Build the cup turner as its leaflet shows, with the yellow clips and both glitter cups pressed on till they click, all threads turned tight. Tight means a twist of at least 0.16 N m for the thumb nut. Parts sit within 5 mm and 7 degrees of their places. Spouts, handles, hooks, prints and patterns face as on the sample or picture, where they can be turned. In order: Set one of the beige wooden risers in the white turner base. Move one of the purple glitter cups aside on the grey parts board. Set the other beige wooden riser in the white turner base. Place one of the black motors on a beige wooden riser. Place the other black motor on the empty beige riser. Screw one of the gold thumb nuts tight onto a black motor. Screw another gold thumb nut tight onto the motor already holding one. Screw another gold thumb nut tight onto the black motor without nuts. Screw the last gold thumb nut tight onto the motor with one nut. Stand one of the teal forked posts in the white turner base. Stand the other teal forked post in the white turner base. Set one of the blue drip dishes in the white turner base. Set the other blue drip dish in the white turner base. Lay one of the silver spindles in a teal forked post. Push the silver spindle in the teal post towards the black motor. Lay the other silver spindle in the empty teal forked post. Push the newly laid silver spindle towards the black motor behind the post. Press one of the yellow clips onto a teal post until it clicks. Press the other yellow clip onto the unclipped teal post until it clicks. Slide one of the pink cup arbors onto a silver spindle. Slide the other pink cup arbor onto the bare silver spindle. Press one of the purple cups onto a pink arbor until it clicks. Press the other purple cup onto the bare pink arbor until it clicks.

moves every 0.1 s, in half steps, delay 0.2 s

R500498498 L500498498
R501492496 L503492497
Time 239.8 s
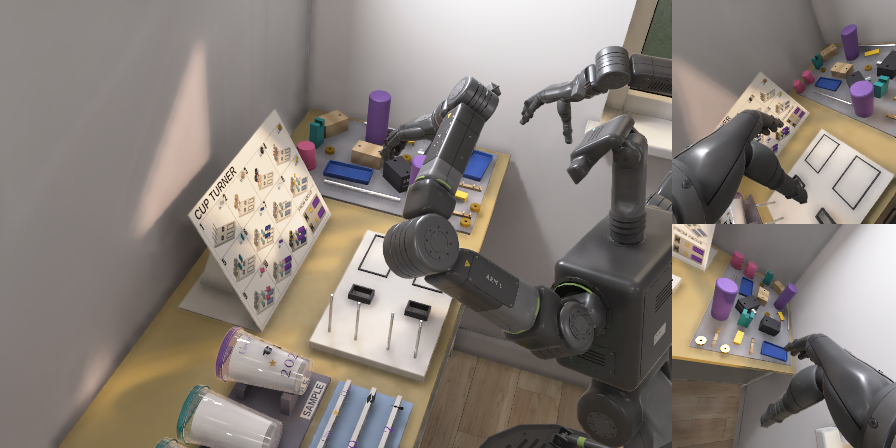C540 R633752650500600500425500567096t515488623i521606624m504606625r487607622l472604602e730715631 L551734582500600500575500433096t515512623i521394624m504394625r487393622l472396602e544716497

R503480495e503480495 L503480495e493502511
R505464495501500502500e507460489 L506462493501500502500e490496516
R505448495e507438485 L506448493e492484517
R503440495e504430484 L505440495e498474516
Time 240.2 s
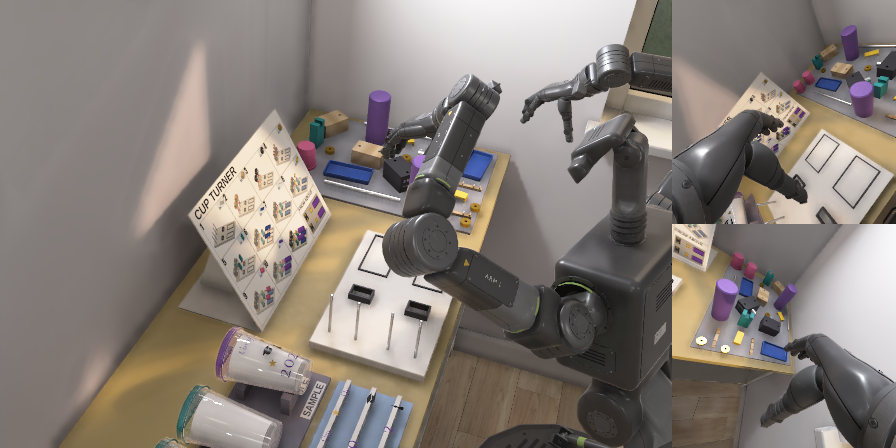C540 R634750650500600500425500566096t515488623i521606624m504606625r487607622l472604602e730714631 L551732582500600500575500433096t515512623i521394624m504394625r487393622l472396602e543716498

R501436496e500426484 L501436496e502470517
R500442498e499432487 L498444500e504468511
R500448500e500436490 L498448500500500500500e506466508
R500450500e500438490 L500452498e507466506
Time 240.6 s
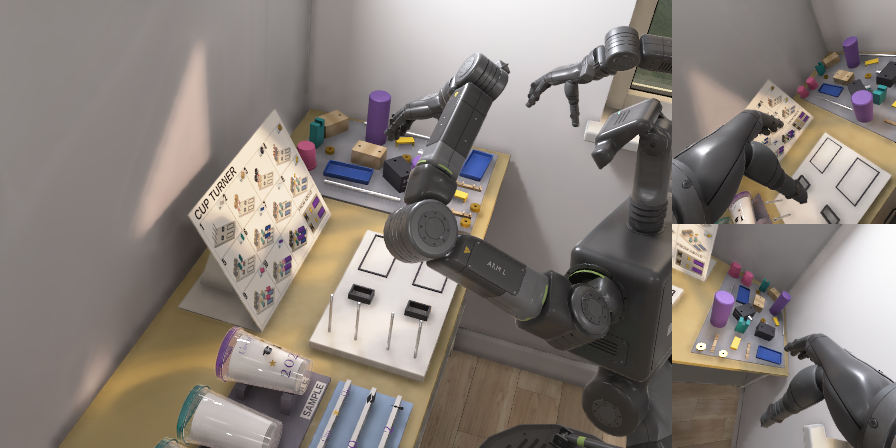C540 R634739649499600500425499566096t515488623i521606624m504606625r487607622l472604602e732702628 L552720581499600501575501433096t515512623i521394624m504394625r487393622l472396602e543712501

R500454498e500440492 L500454498e505468503
R499452498e500440492 L500454498e505466505
R499454498e499442494 L498454500e507466506
R498452500e497442493 L498454500e506468508
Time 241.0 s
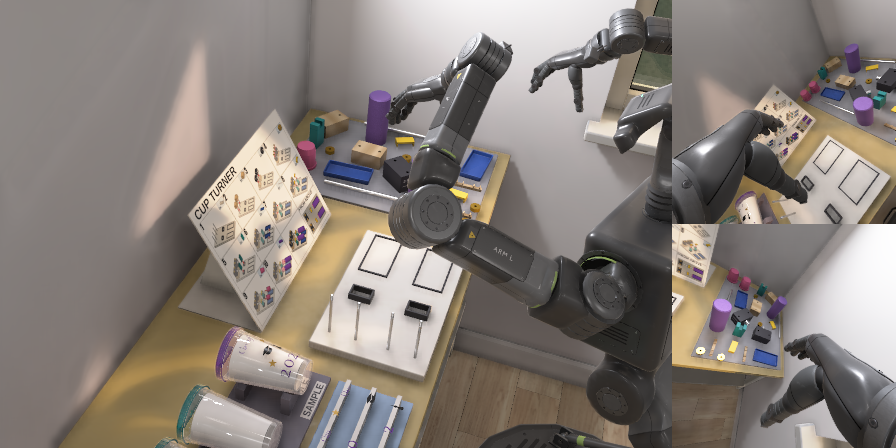C540 R634730649499600500425499566096t515488623i521606624m504606625r487607622l472604602e732690626 L552711582499600501575501434096t515512623i521394624m504394625r487393622l472396602e544705502

R500454500e499444494 L498456500e504470507
R500452500e497444495 L498454500e506470510
R498456500500500498500e497444497 L498456500e505472513
R498462500e496446499 L498462500500500498500e503478513
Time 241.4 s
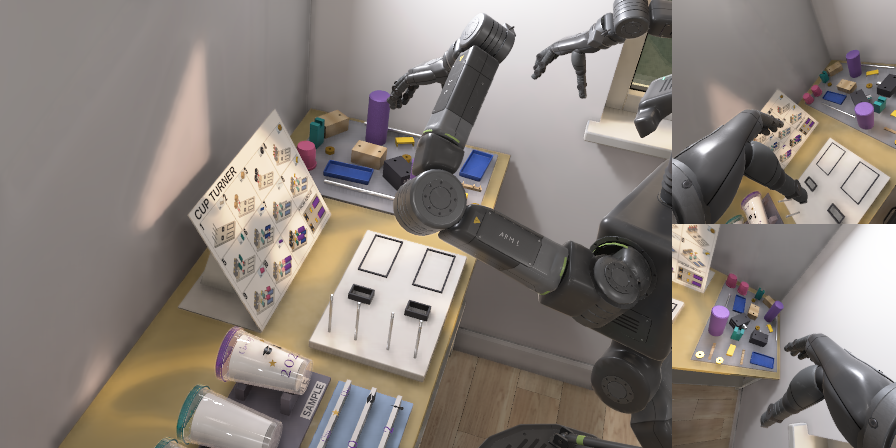C540 R634721649499600500425499566096t515488623i521606624m504606625r487607622l472604602e731678625 L552703582499600501575501433096t515512623i521394624m504394625r487393622l472396602e545699504

R498474500e498458501 L498476501e499490514
R498488500 Le499502514
L498500500
hold
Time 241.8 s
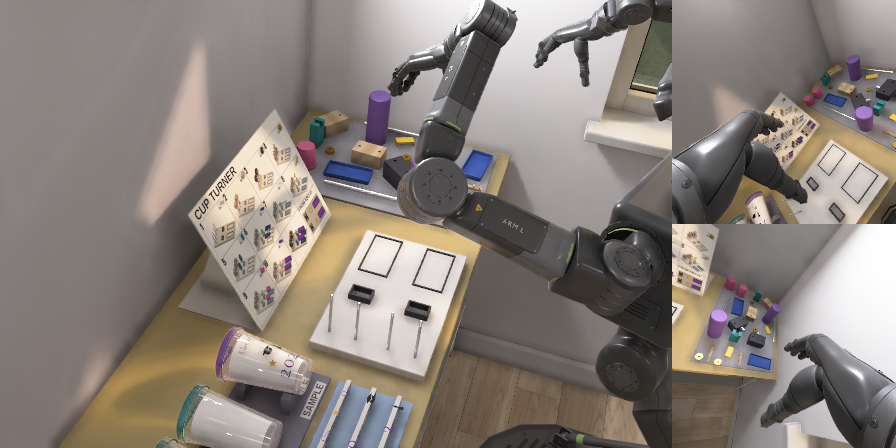C540 R634715650500600500425500566096t515488623i521606624m504606625r487607622l472604602e731668624 L551696582500600501575501434096t515512623i521394624m504394625r487393622l472396602e546695506

hold
hold
R501496496
B500500503
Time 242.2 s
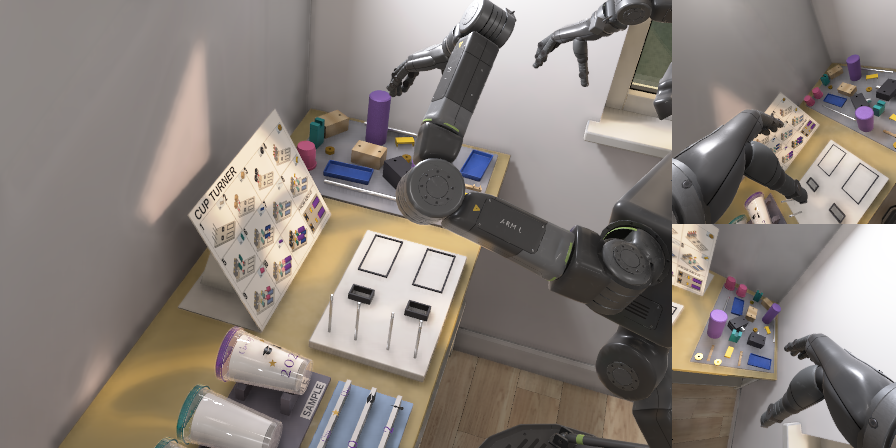C540 R633715650500600500425500566096t515488623i521606624m504606625r487607622l472604602e731668625 L551697582500600501575501433096t515512623i521394624m504394625r487393622l472396602e545696507

B501499510
B503499520
L500498498498500500500 B505498531
L498498500 B506498542
B506497551
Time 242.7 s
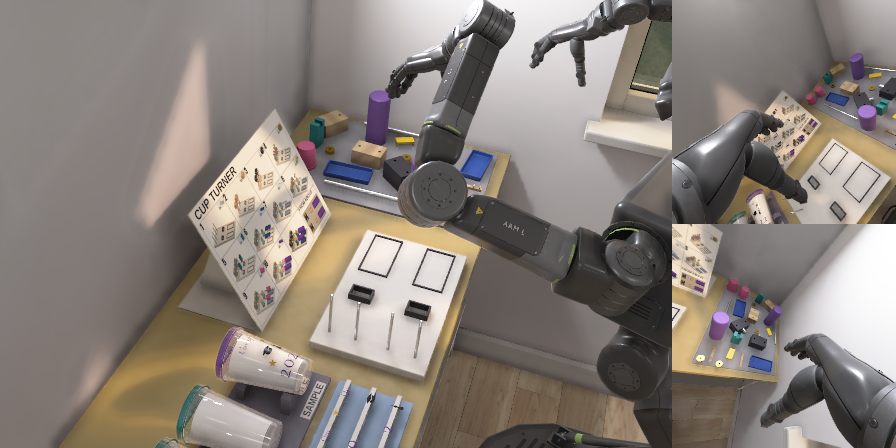C540 R630715649500600500424500564096t515488623i521606624m504606625r487607622l472604602e728668627 L550697580500600501576501435096t515512623i521394624m504394625r487393622l472396602e546696504

B508496560
B509496566
B510496573
B510496578
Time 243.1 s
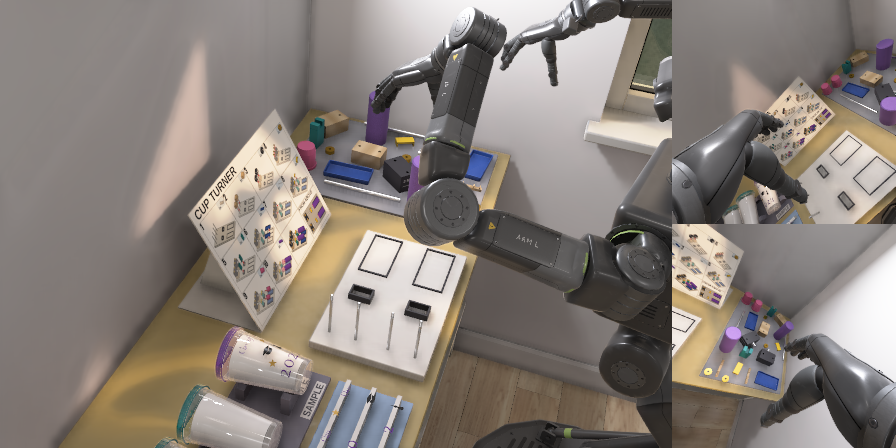C540 R612715646500600500415500553096t515488623i521606624m504606625r487607622l472604602e712668637 L542697566500600500585500447096t515512623i521394624m504394625r487393622l472396602e549695491

B511495582
B512495585
R500498498 B512495585
B511496585
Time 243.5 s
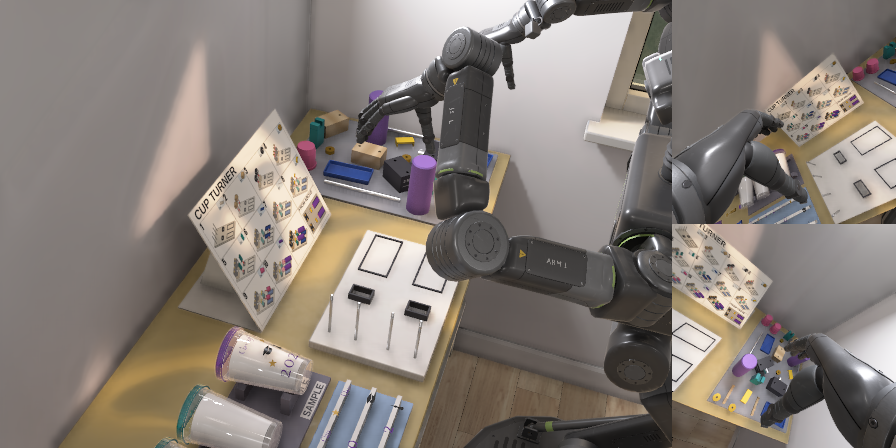C540 R586715636500600500406500534096t515488623i521606624m504606625r487607622l472604602e685668649 L534697543500600500594500466096t515512623i521394624m504394625r487393622l472396602e557695471

B511496582
B511496580
B510496575
B509496569
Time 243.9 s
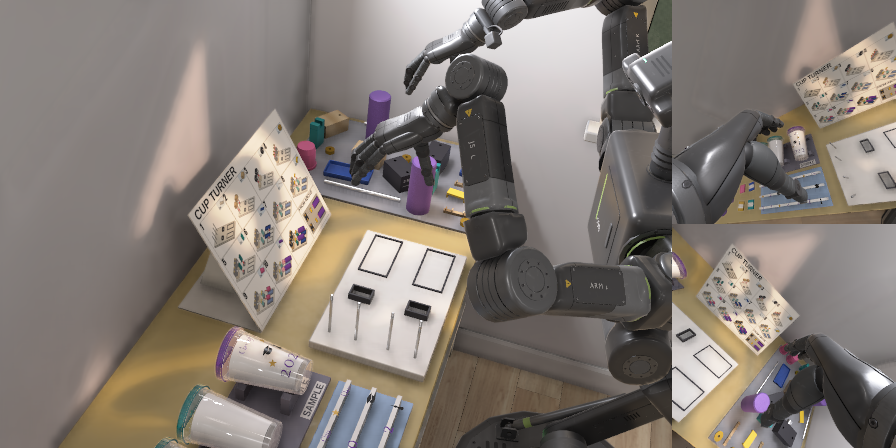C540 R559715619500600500400500510096t515488623i521606624m504606625r487607622l472604602e652668655 L532697516500600500599500490096t515512623i521394624m504394625r487393622l472396602e572695452

B508496562
B507496555
B506497545
B505498536
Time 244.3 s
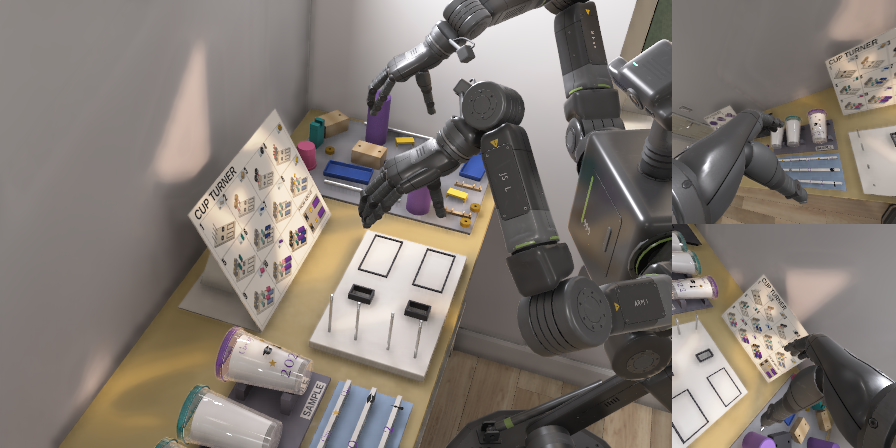C540 R541715600500600500401500490096t515488623i521606624m504606625r487607622l472604602e625668654 L535697493500600500599500510096t515512623i521394624m504394625r487393622l472396602e587695439

B504499526
B502499515
hold
hold
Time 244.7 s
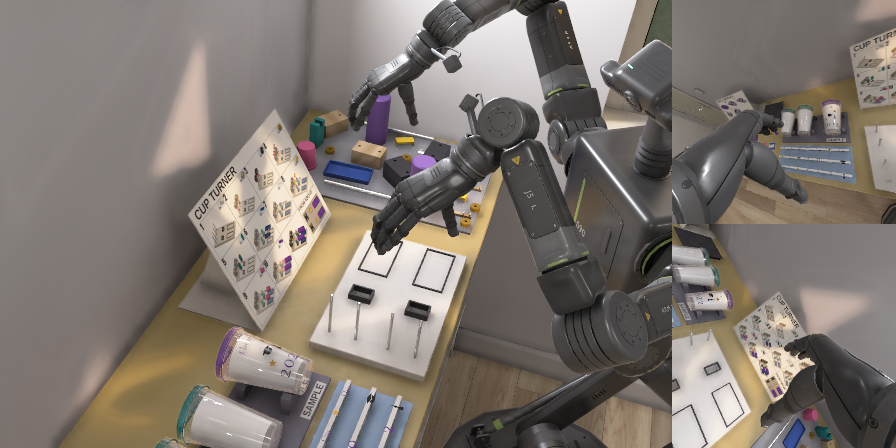C540 R532715588500600500402500479096t515488623i521606624m504606625r487607622l472604602e610668651 L538697482500600500598500521096t515512623i521394624m504394625r487393622l472396602e596695433

hold
hold
hold
hold
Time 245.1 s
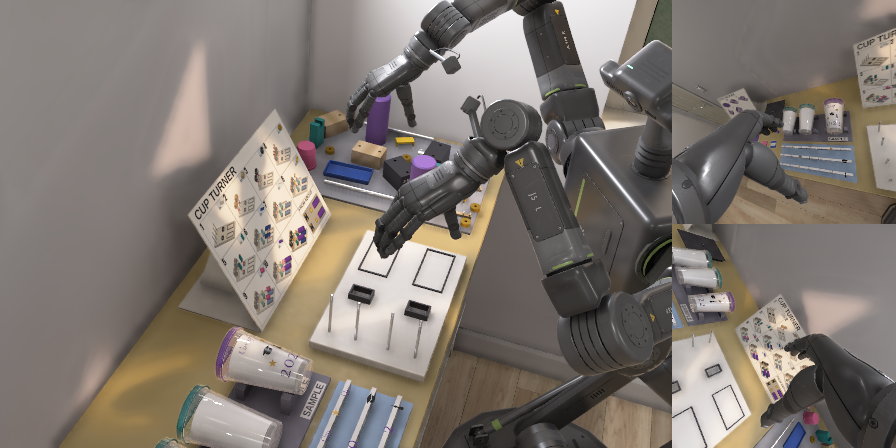C540 R532715587500600500402500478096t515488623i521606624m504606625r487607622l472604602e609668651 L539697481500600500598500522096t515512623i521394624m504394625r487393622l472396602e597695433

Re490514508
R502498499e477532519
Re468544523
Re466546523
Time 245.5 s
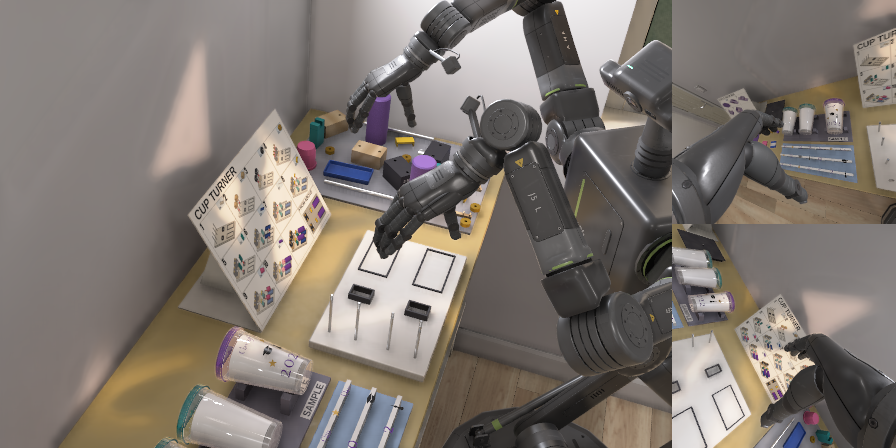C540 R532715587500600500402500478096t515488623i521606624m504606625r487607622l472604602e609669652 L539697481500600500598500522096t515512623i521394624m504394625r487393622l472396602e597695433

Re465546519
Re468542515
hold
hold
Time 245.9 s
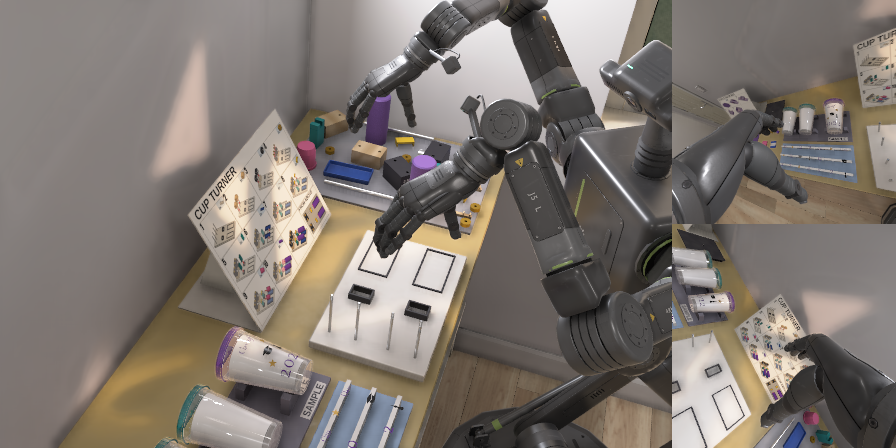C540 R532715587500600500402500478096t515488623i521606624m504606625r487607622l472604602e602677656 L539697481500600500598500522096t515512623i521394624m504394625r487393622l472396602e597695433

hold
R503510515502494500500t500501501i500499501m500498500r500498500l500499501 L497506497501506502500
R504524536501490502500t500507501i500493501m500493500r500493500l500495503e507552532 L486516497503514505500e510512484
R504546563501482502500t500511501i500488501m500488500r500488500l500492504 L474530496504526507500e516520473
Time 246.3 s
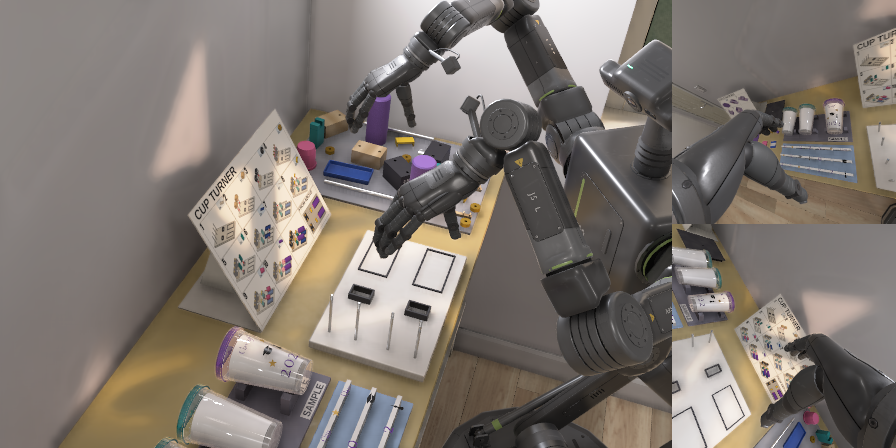C540 R532715587500600500402500478096t515488623i521606624m504606625r487607622l472604602e600680657 L539697481500600500598500522096t515512623i521394624m504394625r487393622l472396602e597695433

R506558581503478503500t500515501i500486501m500488500r500488500l500492504 L468536497506534510500e515532471
R507566594503474503500t500512500i500489500m500488500r500488500l501492504 L464542496506538510500e511546472
R507568596503474503500t500506501i500498500m500499500r500494500 L462544495508538510500
R505568594503474503500t501520499i500490500m500494500r500496500l501495502 L461546493508538510500
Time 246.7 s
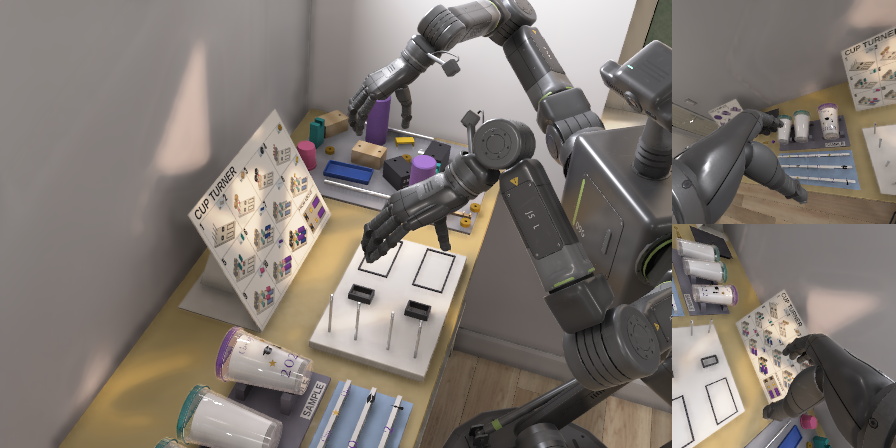C540 R532723598498600501405499468080t515499624i521594626m504595625r488595622l472597606e603695665 L534702481496600503600503508096t515512623i521394624m504394625r487393622l472396602e599699429

R505568594505474503500t500501500i500498500m500497500 L461546493507538512500
R506566592505474503500t500512499i500494500 L461546493507538512500
R505566594505474503500t499492500i500503500r500499500l500499500e532616495 L461546493508538510500
R505568595505474503500e531600489 L461546493508540510500
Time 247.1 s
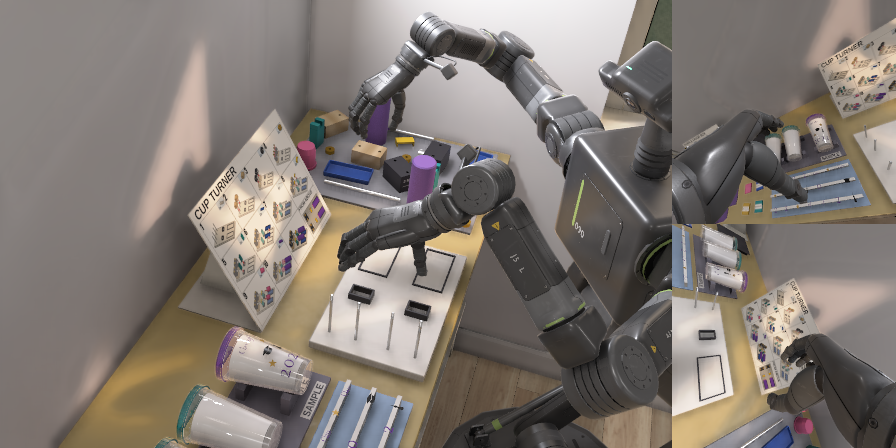C540 R533736616496600503412498453056t516515625i521584626m504588625r488589622l473590609e609723672 L526711480491599509598510482096t515512623i521394624m504394625r487393622l472396602e600709425

R505570595505474503500t500492500e534580487 L463544491508540510500
R507570596505474503500l499501500 L467546490507538512500
R507566596507474504500 L474544488507538512500
R505566594507474504500 L485546484506538512500
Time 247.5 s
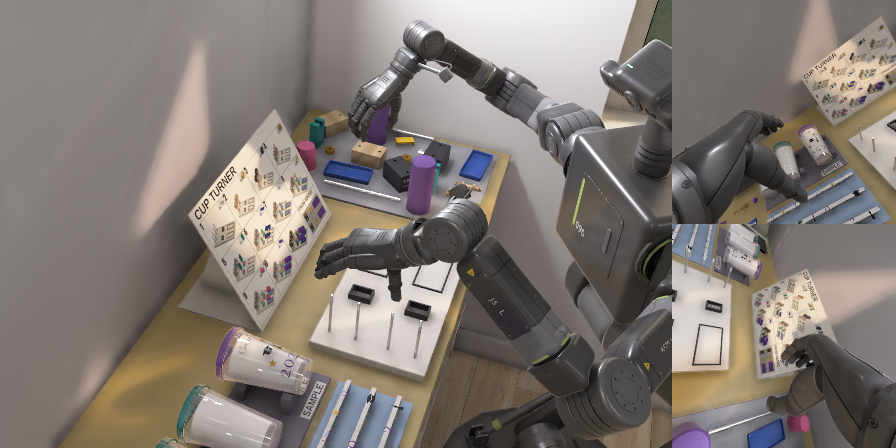C540 R533750635493600504421497438064t515508625i521587626m504588625r488588622l473589609e615743671 L518720479488598516589518458096t515512623i521394624m504394625r487393622l472396602e600719424

R505566595505474503500 L492546482506538510500
R505566594505474503500 L501546480506538510500
R506568598505472503500 L505546477508540510500
R505568595505472503500 L510546474507540512500
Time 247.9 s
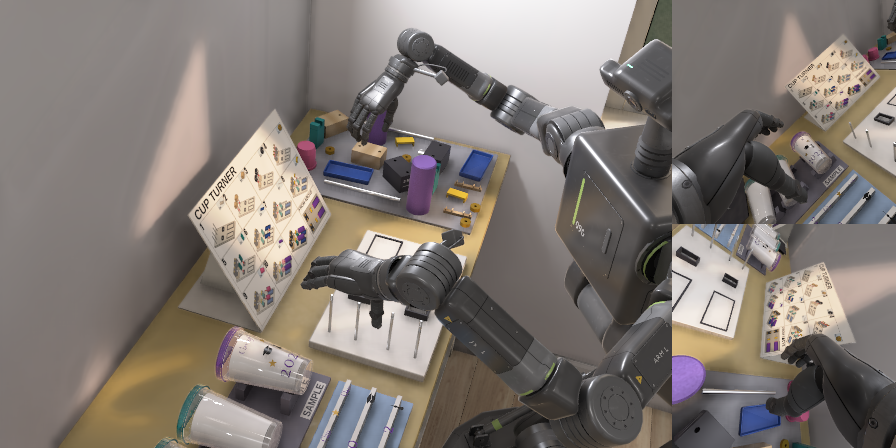C540 R534763653490599506433497426065t515507624i521587626m504588625r488588622l472590609e619752668 L514728477486596523575526439096t515512623i521394624m504394625r487393622l472396602e599727424

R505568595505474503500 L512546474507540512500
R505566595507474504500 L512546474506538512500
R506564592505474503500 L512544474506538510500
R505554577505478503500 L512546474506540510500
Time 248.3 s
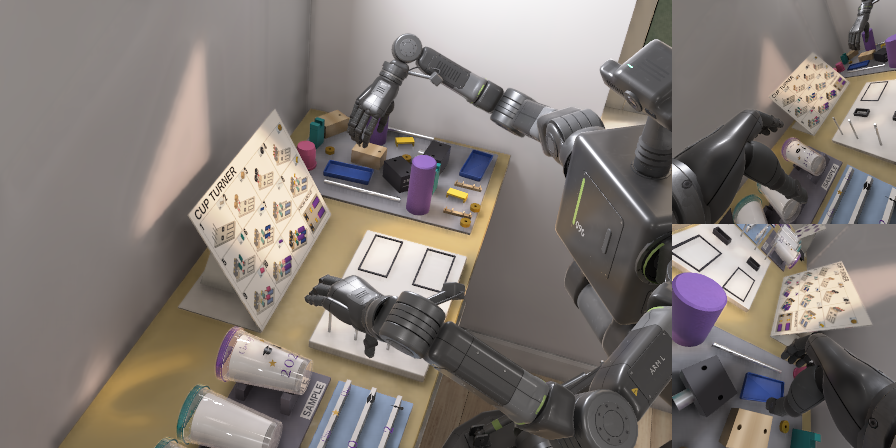C540 R535776672487599506447498415065t515507624i521587626m504588625r488588622l472590609e619753668 L515737473486594532554534423096t515512623i521394624m504394625r487393622l472396602e600735424

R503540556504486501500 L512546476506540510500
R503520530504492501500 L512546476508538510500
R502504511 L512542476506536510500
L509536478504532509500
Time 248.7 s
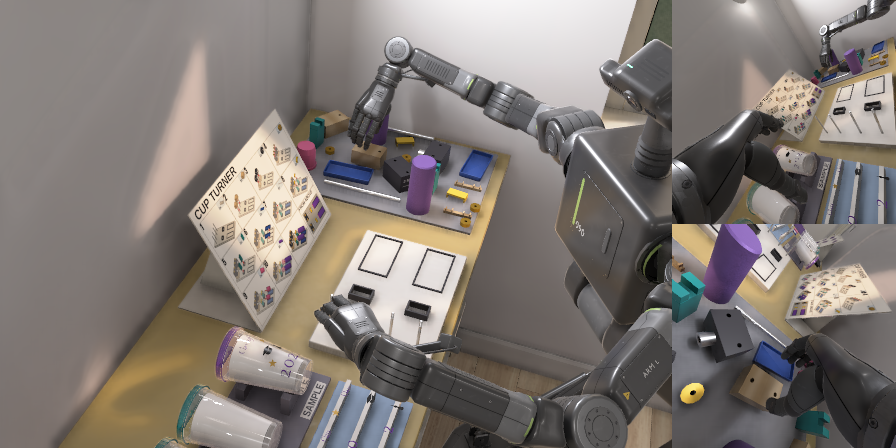C540 R535788687484599506460499409065t515507624i521587626m504588625r488588622l472590609e613748669 L517746469489592539531540414096t515512623i521394624m504394625r487393622l472396602e598739427

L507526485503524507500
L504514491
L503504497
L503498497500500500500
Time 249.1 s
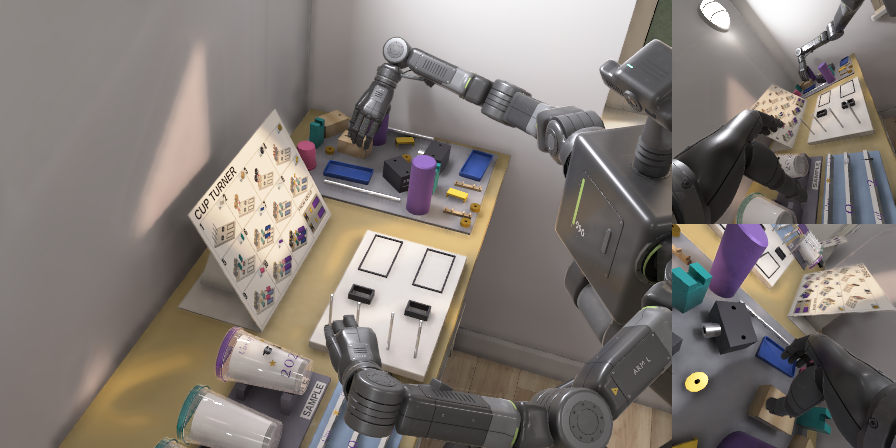C540 R535789689484598507461500408065t515507624i521587626m504588625r488588622l472590609e612748669 L519753466493590544510544411096t515512623i521394624m504394625r487393622l472396602e595740432

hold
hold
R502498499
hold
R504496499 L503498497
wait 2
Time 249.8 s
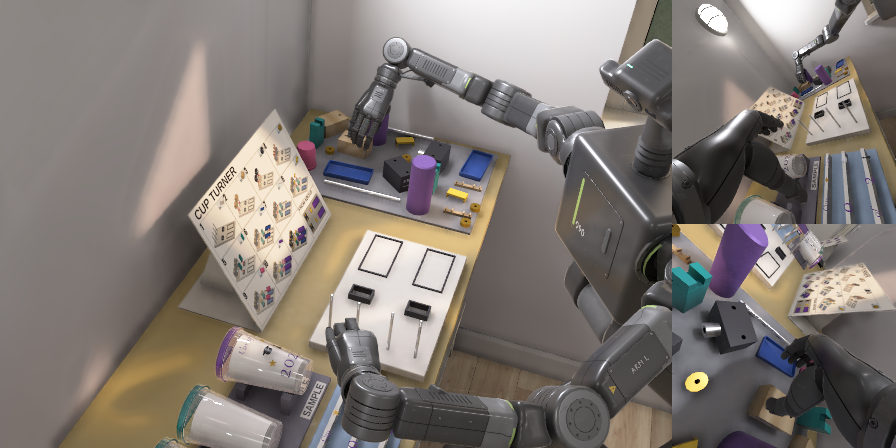C540 R535789689484598507461500408065t515507624i521587626m504588625r488588622l472590609e613748669 L519754465493589544508545411096t515512623i521394624m504394625r487393622l472396602e594740432

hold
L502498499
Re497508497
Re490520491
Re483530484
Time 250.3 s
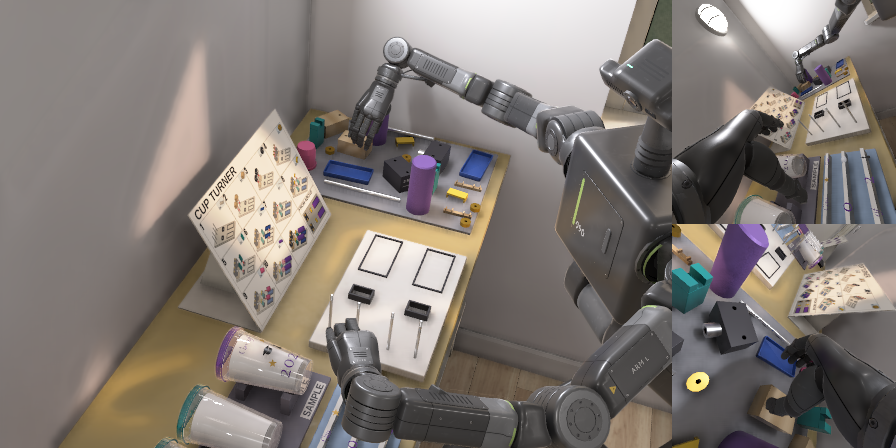C540 R535789689484598507461500408065t515507624i521587626m504588625r488588622l472590609e613748669 L519754465493589544508545411096t515512623i521394624m504394625r487393622l472396602e594740432

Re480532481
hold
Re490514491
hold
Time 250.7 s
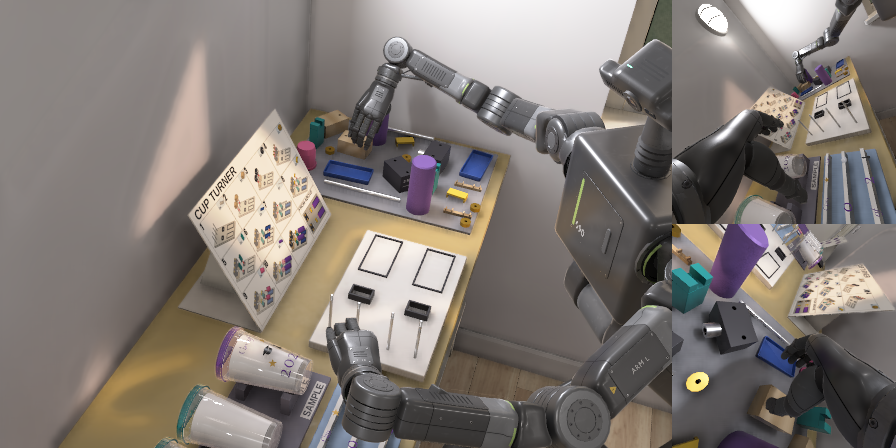C540 R535788689484598506461500408065t515507624i521587626m504588625r488588622l472590609e610752666 L519754465493589544508545411096t515512623i521394624m504394625r487393622l472396602e594740432

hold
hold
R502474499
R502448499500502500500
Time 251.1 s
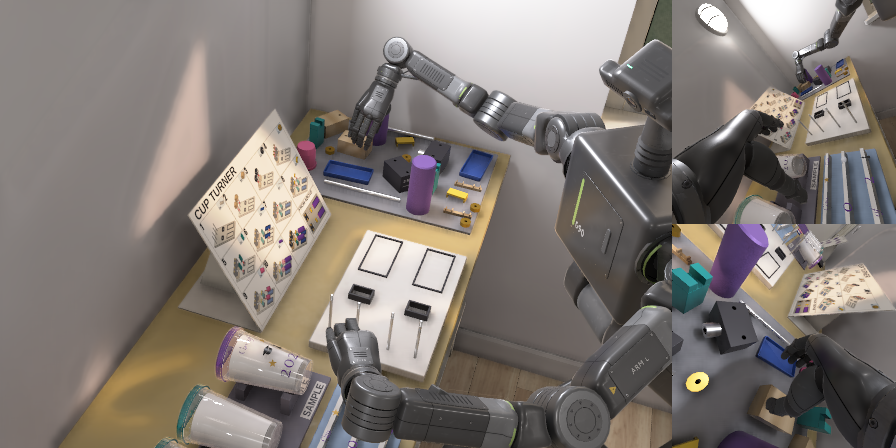C540 R535789689484598507461500408065t515507624i521587626m504588625r488588622l472590609e609754665 L519754465493589544508545411096t515512623i521394624m504394625r487393622l472396602e594740432

R497416503500510500500
R494402509498518500500
R490414516498530500500
R487440522496538501500
